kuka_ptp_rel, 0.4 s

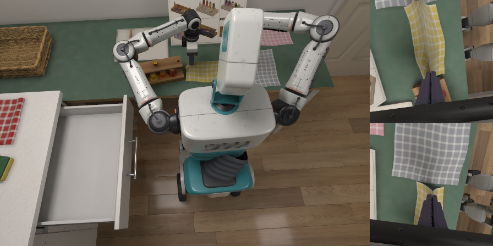R joints 135 26 -123 103 -52 75 -27, 422 -115 102, 1 1 -100, -100 7 -1, 2. L joints 108 26 -89 96 107 -97 -22, 435 79 101, 0 -1 -100, -100 6 0, 2. Torso joints 205. Base. Camera -300 164 1002, 40 -2 -92, -9 -100 -2

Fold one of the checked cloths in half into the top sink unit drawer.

R: PTP_REL {A1 2.91, A2 -0.20, A3 2.08, A4 -3.70, A5 3.32, A6 5.35, A7 -1.95}
R: GRIP(0.0)
L: PTP_REL {A1 3.65, A2 -1.22, A3 2.00, A4 -3.81, A5 3.29, A6 -3.91, A7 -1.27}
L: GRIP(0.5)
